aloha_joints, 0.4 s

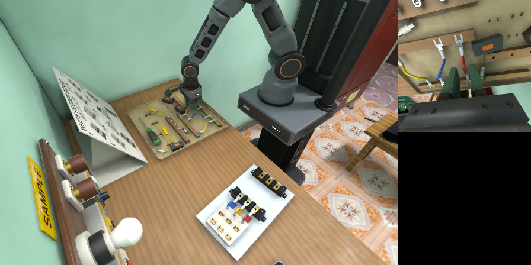R joints 34 28 124 0 29 -32, 368 -205 857, 0 0 -100, -3 -100 0, 22. Torso joints 498. Base. Camera 796 447 1484, -41 -56 -72, -81 58 0
[0.586, 0.485, 2.156, -0.005, 0.502, -0.556, 0.23, 0.498, 0.000, 0.000, 0.000]

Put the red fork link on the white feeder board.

[0.586, 0.540, 2.151, -0.006, 0.452, -0.555, 0.23, 0.498, 0.000, 0.000, 0.000]
